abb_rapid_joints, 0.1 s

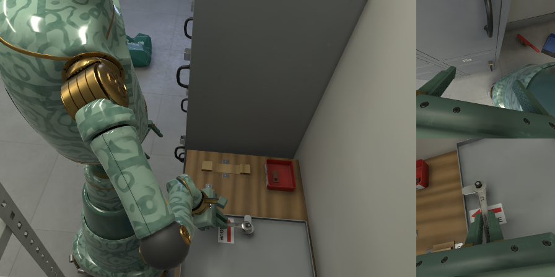R joints 32 62 -94 115 11 -78 -44, 323 -336 927, 60 -21 -77, -32 -95 0, 12. L joints -20 5 -12 56 -78 7 -133, 187 193 688, 54 -22 -81, -62 -76 -21, 110. Torso joints 532. Base. Camera 69 -761 1888, 23 60 -76, 96 -26 9
T_ROB_R: MoveAbsJ [32.2,62.4,-94.3,115.3,10.6,-77.6,-44.5], vmax, fine, tool0;
T_ROB_R: g_MoveTo 12.2;
T_ROB_L: MoveAbsJ [-20.0,5.5,-12.0,55.7,-77.6,6.6,-133.4], vmax, fine, tool0;
T_ROB_L: g_MoveTo 110.0;
Set_torso [531.9];
Set_base [0.0,0.0,0.0];

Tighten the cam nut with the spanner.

T_ROB_R: MoveAbsJ [32.5,62.1,-94.0,114.6,10.8,-77.2,-44.8], vmax, fine, tool0;
T_ROB_R: g_MoveTo 0.0;
Set_base [0.3,0.0,0.0];
